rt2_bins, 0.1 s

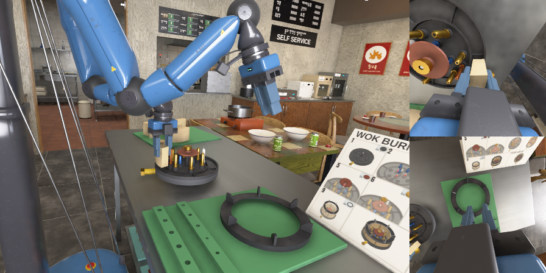R 505 -479 1144, 34 -21 -91, -4 -98 21, 22. L 346 -122 925, 0 0 -100, -99 -16 0, 35. Base. Camera 91 -918 1226, 45 85 -27, 89 -45 7

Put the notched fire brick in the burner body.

0 128 128 128 128 128 128 195 130 125 124 129 129 126 255 128 128 128
